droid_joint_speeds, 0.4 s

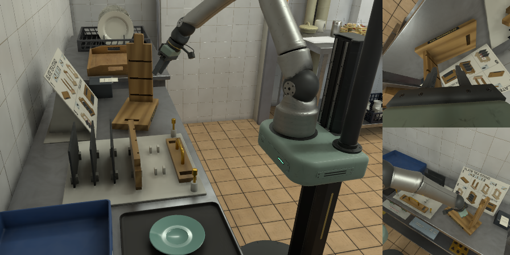R joints 72 29 20 101 22 29 -36, 439 -457 206, 51 -13 -85, 55 81 20, 46. Torso joints 584. Base. Camera 671 949 650, -24 -86 -45, -97 25 2

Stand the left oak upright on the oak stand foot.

[-0.68, -0.08, -0.40, -0.05, -0.25, 0.44, 1.11, 0.58, 0.000, 0.000, 0.000, 0.000]
